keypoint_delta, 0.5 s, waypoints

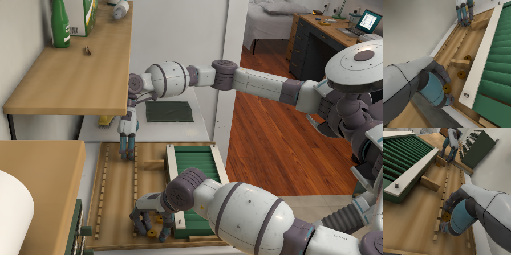R -180 792 1228, 0 100 0, -6 0 -100, 39, tips 21 28 153, 33 88 155, 9 88 155. L -52 793 813, 0 100 0, 84 -1 -55, 39, tips 22 -28 153, 34 -87 154, 9 -88 154. Base. Camera 825, 3 48 88, 100 -7 0

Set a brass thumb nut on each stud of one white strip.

R501501500496501481498501519t500509500i500492500m500491500 L499502501487500508517500488t500490500i500510500m500508500 B500500500
